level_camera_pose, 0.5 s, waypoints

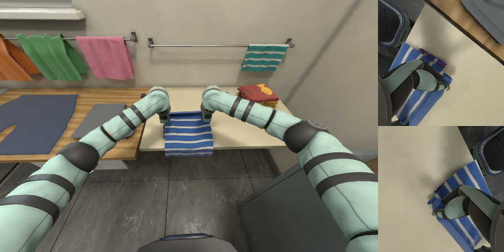R 83 446 491, -16 49 86, 9 87 -48, 0, tips 14 33 105, 18 42 106, 3 37 105. L -110 446 483, 8 48 87, 4 -88 48, 0, tips 13 -33 106, 17 -42 105, 2 -40 106. Base. Head -3 34. Camera 1272, 1 74 67, 100 -1 0
R521612373484549586509587452000t500500500i500500500m500500500 L473611371508548587504412548000t500500500i500500500m500500500 B500500500 E500500

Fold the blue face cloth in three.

R521620379484550585509587451001t501522491i498485493m502495497 L472620377508550586504413549000t502475490i499513494m503508495
